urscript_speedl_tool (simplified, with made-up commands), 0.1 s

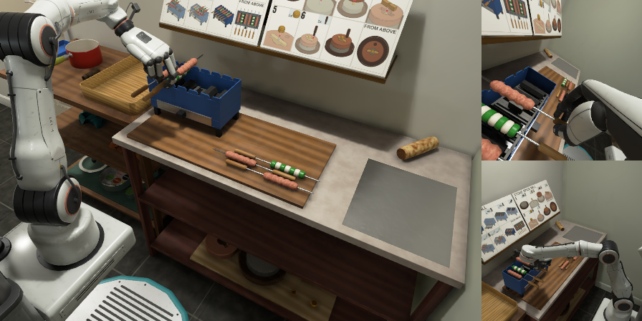R -249 592 1072, 12 99 7, 89 -8 -45, 11, tips 21 50 176, 34 82 178, 9 82 177, -14 61 79, -31 60 73. Base. Camera 1678, 2 66 75, 100 -3 0

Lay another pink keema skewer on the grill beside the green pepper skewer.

speedl(in_tool([-0.004, 0.001, -0.002, 0.00, 0.00, 0.00]), a=5)
rq_move(255)
set_thumb([0.000, 0.000, 0.000])
set_index([0.000, 0.000, 0.000])
set_middle([0.000, 0.000, 0.000])
set_ring([0.000, 0.000, 0.000])
set_little([0.000, 0.000, 0.000])
set_base([0.000, 0.000, 0.00])
